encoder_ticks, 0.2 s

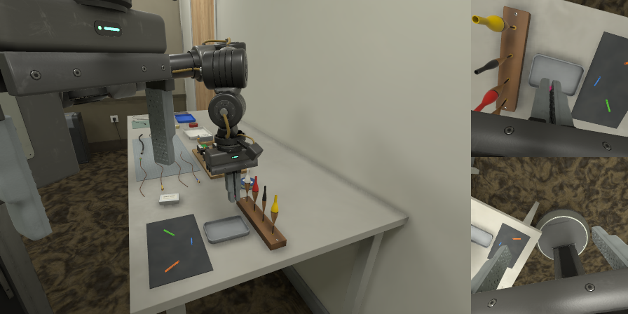R joints 150 -9 -132 96 -29 53 -157, 457 21 1094, 0 0 -100, 0 -100 0, 110. L joints 100 60 -99 133 -84 -1 121, 407 353 874, 9 -3 -100, -67 -74 -4, 3. Torso joints 651. Camera 622 -95 1187, -39 83 -39, 90 43 1
3751,1943,548,3138,1723,2656,261,110,3189,2731,923,3562,1097,2042,3422,3,651

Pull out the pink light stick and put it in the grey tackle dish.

3750,1943,547,3139,1723,2654,261,110,3197,2646,833,3525,1094,2059,3431,0,652
